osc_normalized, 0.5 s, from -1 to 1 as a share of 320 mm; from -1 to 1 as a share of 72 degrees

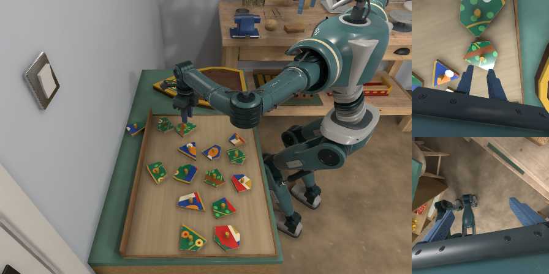R 356 -323 290, 0 0 -100, 0 -100 0, 110. L 366 490 84, 1 0 -100, 24 -97 0, 28. Base. Camera -256 1040 801, 49 -51 -71, -73 -69 0

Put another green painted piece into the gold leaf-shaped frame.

[0.000, 0.000, 0.000, 0.000, 0.000, 0.000, -1.00, 0.037, 0.009, -0.102, -0.001, -0.001, 0.007, 0.49, 0.000, 0.000, 0.000]
